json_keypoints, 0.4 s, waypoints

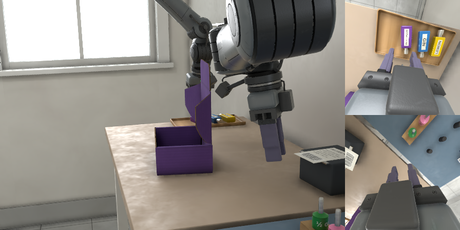R 209 -153 938, 14 -11 -98, -66 -75 -1, 30. L 339 619 884, 3 26 -97, 100 -7 1, 46. Base. Camera -196 -833 1182, 28 94 -21, 96 -29 -3
{"right": {"points": [191.9, -140.0, 1055.8, 224.8, -134.5, 937.8, 192.2, -172.0, 937.5]}, "left": {"points": [335.4, 587.6, 999.6, 371.5, 616.4, 884.0, 305.7, 620.7, 883.3]}, "base": [0.0, 0.0, 0.000]}

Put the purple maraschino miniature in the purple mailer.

{"right": {"points": [192.0, -140.2, 1055.7, 224.9, -134.6, 937.8, 192.2, -172.2, 937.4]}, "left": {"points": [359.7, 604.6, 981.8, 388.9, 638.8, 865.8, 323.3, 631.3, 865.8]}, "base": [0.2, -0.2, 0.000]}
